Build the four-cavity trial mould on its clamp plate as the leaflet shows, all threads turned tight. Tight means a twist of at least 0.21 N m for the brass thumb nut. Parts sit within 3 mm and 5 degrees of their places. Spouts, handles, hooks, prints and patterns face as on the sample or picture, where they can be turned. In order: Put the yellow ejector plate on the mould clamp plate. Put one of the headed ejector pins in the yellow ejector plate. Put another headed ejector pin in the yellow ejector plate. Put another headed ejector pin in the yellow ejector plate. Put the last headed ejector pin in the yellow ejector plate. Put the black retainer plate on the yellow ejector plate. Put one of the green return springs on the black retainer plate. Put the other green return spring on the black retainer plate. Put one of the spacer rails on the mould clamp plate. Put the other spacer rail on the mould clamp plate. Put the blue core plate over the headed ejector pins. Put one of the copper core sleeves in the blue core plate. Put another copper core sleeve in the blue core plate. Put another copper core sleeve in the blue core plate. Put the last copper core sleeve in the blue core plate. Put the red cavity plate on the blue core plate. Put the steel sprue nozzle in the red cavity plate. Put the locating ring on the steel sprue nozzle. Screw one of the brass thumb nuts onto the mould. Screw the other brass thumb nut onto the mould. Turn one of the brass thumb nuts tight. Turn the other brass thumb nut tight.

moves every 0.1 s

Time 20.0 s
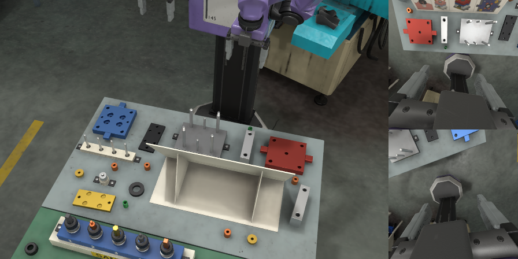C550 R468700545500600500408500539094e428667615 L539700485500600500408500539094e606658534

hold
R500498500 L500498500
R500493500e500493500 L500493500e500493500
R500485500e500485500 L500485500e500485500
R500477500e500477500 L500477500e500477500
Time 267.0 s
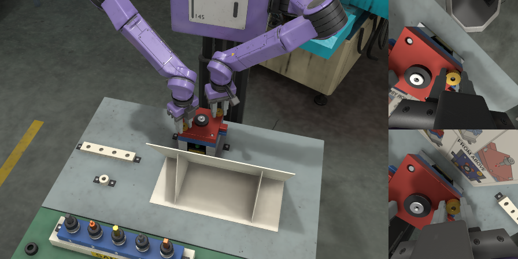C550 R491759467500600500423500436028e438653507 L521759484500600500596500527028e585650470

R500500500500537500500 L500500500500537500500
R500500500500552500500 L500500500500553500500e512517494
R500500500500555500500 L500500500500556500500
R500500500500542500500 L500501500500542500500
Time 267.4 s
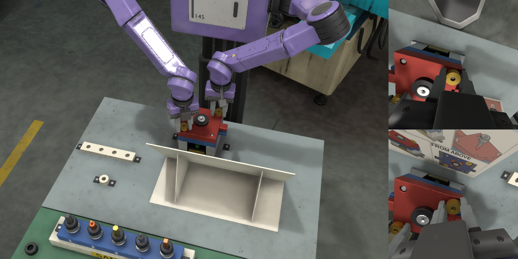C550 R491759467500600500402500481029e441649507 L522759484500600500597500477029e587654469

R500500500500525500500 L500501500500525500500
hold
R500500500500504500500
hold
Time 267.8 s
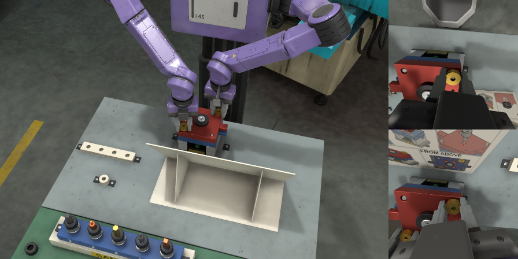C550 R491759467500600500400500496028e444647507 L521759484500600500593500463028e588656468

hold
hold
R500500500500500500510 L500500500500501500510
hold
hold
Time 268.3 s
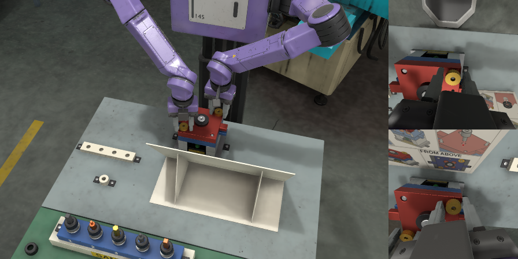C550 R491759467500600500400500496038e444647507 L522759484500600500593500463038e588656468

hold
R500496500 L500497501
R500491500e495497503 L500491501
R498481501e492492507 L501481500
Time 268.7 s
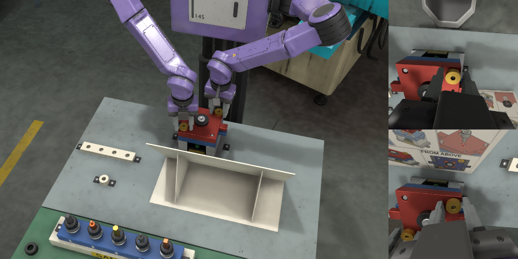C550 R491758467500600500400500496038e444646507 L522758484500600500593500462038e589655468

R496470502e489486512 L504469498
R487466505e483481518 L512465492500500500540
R473470509e474481523 L525469483500500500540
R458481514500500500540e465486526 L539481473500500500524
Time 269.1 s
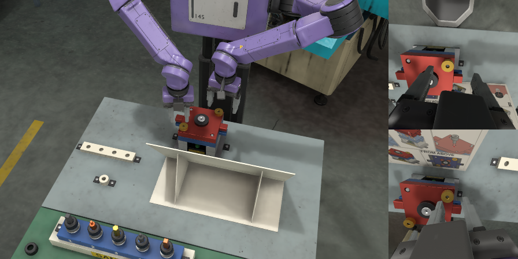C550 R486748469500600500400500496038e439641512 L526748481500600500593500462080e596650471

R444494518500500500540e458492529 L551494465
R439503519500500500533e456497530 L556503461
R440507519e459501530 L555507463
R450507516e468502525 L547507469
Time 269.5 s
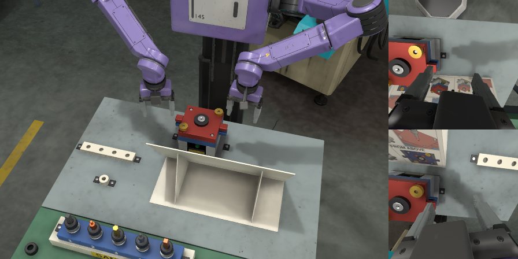C550 R470748474501600500400501496080e425639522 L540748471499600500593501462080e615653477

R463506513e476503519 L535506477
R476504509e486502512 L523504485
Re493501506
hold
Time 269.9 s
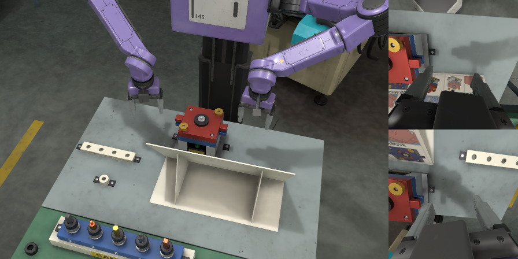C550 R460749478501600500400501496080e419640527 L550749464500600500593500462080e623657481

R498500500
hold
hold
hold
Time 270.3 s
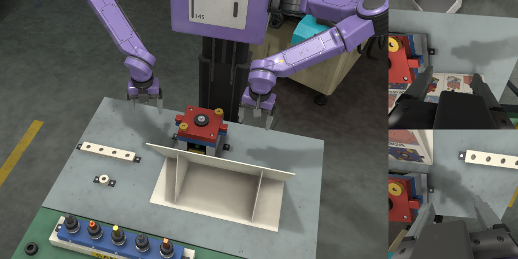C550 R460749478501600500400501496080e419640527 L550749464500600500593500462080e623657481

hold
hold
hold
hold
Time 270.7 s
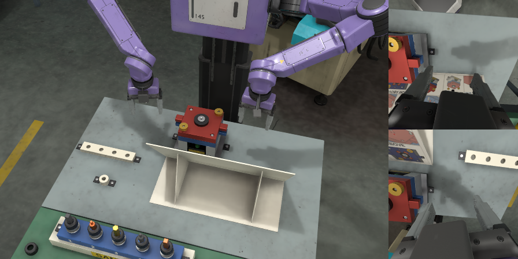C550 R460749478500600500400500496080e419640527 L550749464500600500593500462080e623657481

done
